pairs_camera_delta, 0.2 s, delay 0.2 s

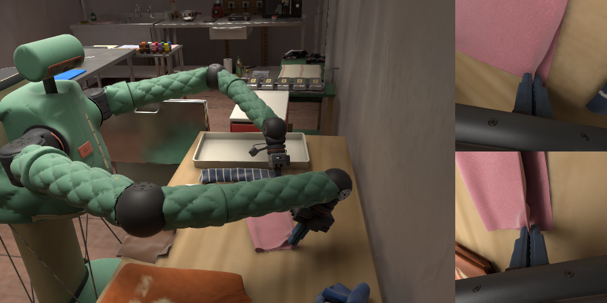R 190 254 1059, -46 80 39, 89 37 27, 2. L 180 128 1303, 7 100 -1, -1 1 100, 2. Base. Camera 746, -4 -89 -46

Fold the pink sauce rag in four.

R: position x=+6 y=+6 z=+2 rotation rx=-2.8 ry=-1.2 rz=-0.3 grip=+3 | L: position x=+5 y=+6 z=+4 rotation rx=-0.3 ry=-1.5 rz=-0.3 grip=-1 | base forward=+0 left=+0 turn_left=+0.0
